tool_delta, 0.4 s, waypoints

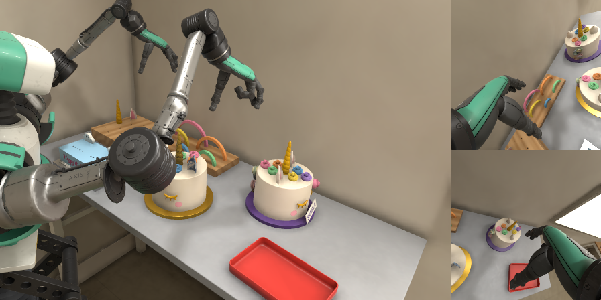R 43 301 837, 0 100 0, 92 0 39, 96, tips 15 -12 123, 24 105 124, 6 106 125, -10 39 71, -22 38 63. L -212 315 1187, 0 100 0, -92 0 -39, 96, tips 15 12 123, 21 -106 124, 4 -106 125, -13 -107 122, -28 -104 102. Base. Camera 1553, 3 46 89, 100 -6 0

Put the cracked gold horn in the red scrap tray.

R521489509501504498483t500512501i500484501m500487500r500501495l501501496 L500500500 B500500500
